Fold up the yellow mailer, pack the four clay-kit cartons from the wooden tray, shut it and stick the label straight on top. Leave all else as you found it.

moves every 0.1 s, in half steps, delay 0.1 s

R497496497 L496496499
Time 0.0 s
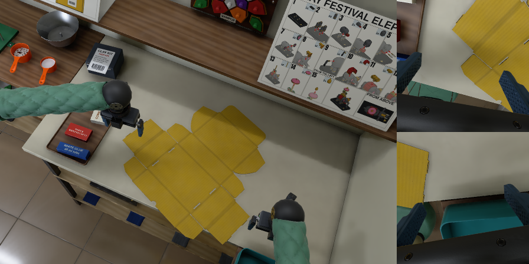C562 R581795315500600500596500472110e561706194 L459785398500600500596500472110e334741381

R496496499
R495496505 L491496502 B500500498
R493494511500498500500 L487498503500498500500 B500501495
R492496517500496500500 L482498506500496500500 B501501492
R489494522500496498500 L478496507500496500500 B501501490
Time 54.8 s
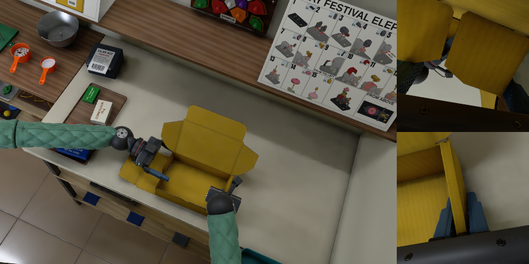C562 R551817354520584550593500463015e539744203 L505804372590513459539513591103e333770379

hold
hold
hold
R499498498496502501500
R499488498486502505488
R500486500486500505500
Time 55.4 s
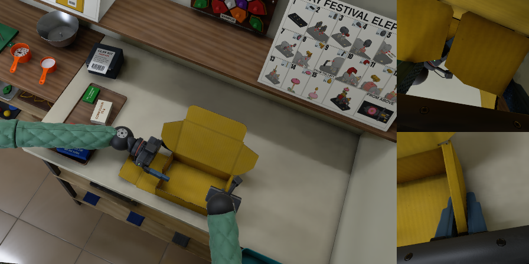C562 R551816354519586547593500463012e539744204 L505804372590514459539513591103e333769379

R500488500491500504500
R498492500493500503500
R498490500
hold
R498494500497502505500
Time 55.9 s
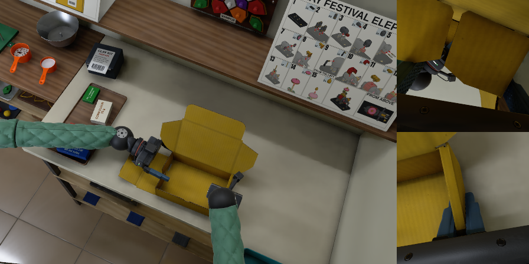C562 R551814355519588543593498463009e540743206 L505804372590514459539512591103e333769379

hold
hold
R498504500508500502500
R498514500515500497500
R498518500520500494500
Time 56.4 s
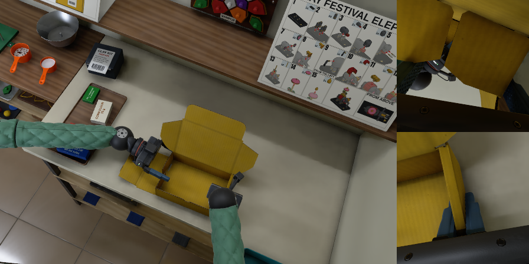C562 R551816354518587546593500463009e540743205 L505804372590513459539513591103e333769379

R496518499518502492500
R496524499512502495500
R495530497
R495532497
R495534497
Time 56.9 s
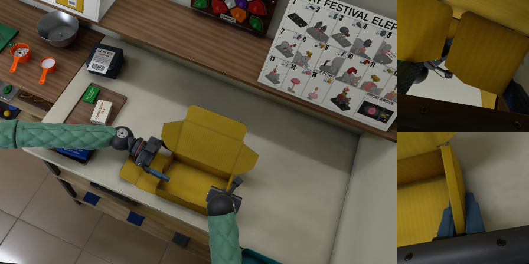C562 R551816355520583552593500464009e538744203 L505804372590513459539512591103e333769379

hold
hold
hold
R495532497504502499510
R495534497504502499504
hold
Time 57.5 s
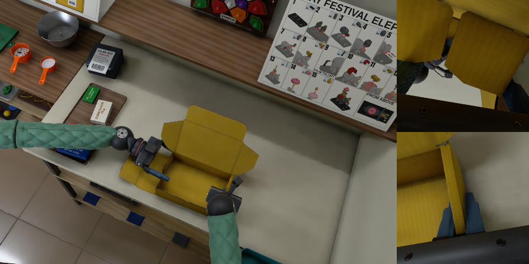C562 R551816355520583552593500463010e538745203 L505804372590513459539512591103e334770379

hold
hold
R496530499
hold
hold
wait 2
